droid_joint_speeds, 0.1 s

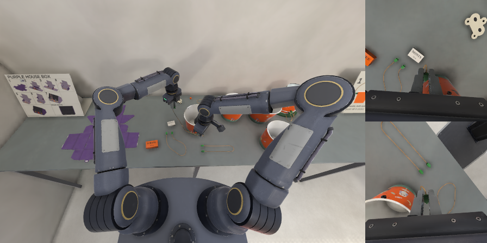R joints 13 40 41 113 -54 58 8, 401 -102 163, 0 0 -100, -80 60 0, 10. L joints 4 68 46 60 -63 81 -88, 604 58 162, 1 0 -100, 76 -65 0, 10. Torso joints 574. Base. Head 0 54. Camera 46 0 777, 58 0 -81, 0 -100 0

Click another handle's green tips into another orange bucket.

[0.21, -0.14, -0.11, -0.01, 0.03, -0.10, 0.09, 1.00, -0.16, 0.08, -0.02, -0.08, -0.03, -0.01, -0.08, 1.00, 0.000, 0.000, 0.000, 0.00, 0.00, 0.00]
